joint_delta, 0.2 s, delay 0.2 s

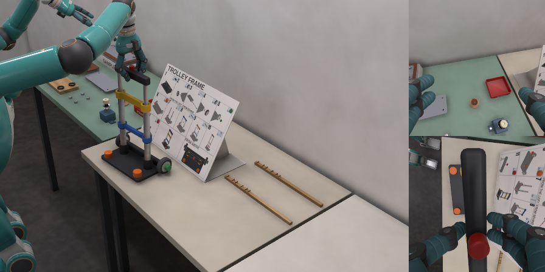R joints 104 53 -74 79 102 -96 31, 531 -167 1105, 5 1 -100, 95 31 5, 24, tips 0 -21 145, 12 21 147, -12 20 147. L joints 49 55 -1 120 50 -97 122, 538 298 1143, 77 -9 -63, -11 -99 0, 105, tips 0 62 146, 12 -60 146, -12 -60 146. Torso joints 485. Base. Camera 16 -1684 1823, 39 76 -52, 89 -46 -1

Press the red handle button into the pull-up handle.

R488501498510493511504498t500501500i500501500m500501500 L500500500500500500500501t500501500i500501500m500501500
